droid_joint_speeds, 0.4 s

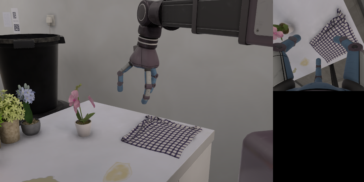R joints -15 115 115 5 -81 128, 732 203 1123, 13 13 -98, -39 -91 -17, 97, tips 0 -61 147, 47 27 147, -47 27 147. Torso joints 885. Camera -77 369 1367, 94 -18 -28, -19 -98 0

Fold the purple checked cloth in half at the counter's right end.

[-0.03, 0.005, 0.005, 0.01, -0.06, 0.38, 0.40, 0.000, 0.000, 0.000, -0.002, -0.001, 0.000, 0.002, -0.001, 0.000, 0.000]
